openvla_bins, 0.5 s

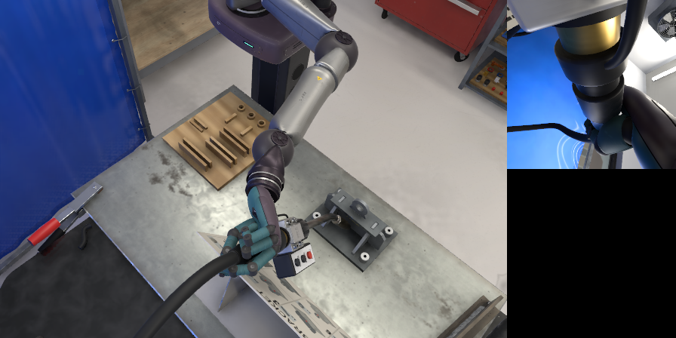R -47 149 677, -76 52 -40, 65 60 -47, 0, tips 13 46 119, 17 53 124, 5 51 122, -10 43 56, -22 42 51. Base. Camera 1072, 3 -56 -83

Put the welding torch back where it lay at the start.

108 111 69 128 128 128 0 128 128 128 128 128 128 128 128 128 128 128 128 128 128 128 128 128 128
